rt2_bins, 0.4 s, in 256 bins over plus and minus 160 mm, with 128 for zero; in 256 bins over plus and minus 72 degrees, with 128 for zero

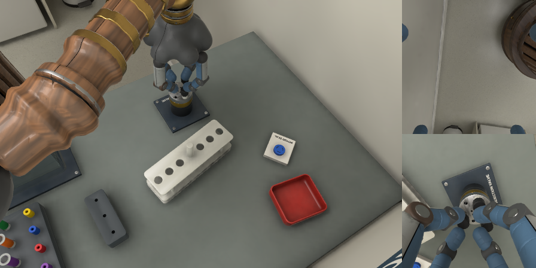R 624 -134 131, -1 0 -100, 53 85 0, 22, tips 0 -21 179, 21 0 179, 0 21 178, -21 0 178. L 467 357 109, 0 0 -100, 0 -100 0, 195, tips 0 110 179, 110 0 179, 0 -110 179, -110 0 179. Base. Camera 688 -595 688, -1 50 -86, 100 6 2

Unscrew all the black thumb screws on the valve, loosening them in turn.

0 133 125 128 128 128 52 226 128 128 128 128 128 128 128 128 128 128 128 128 128 128 128 128 128 128 0 128 128 128 128 128 128 128 128 128 128 128 128 128 128 128
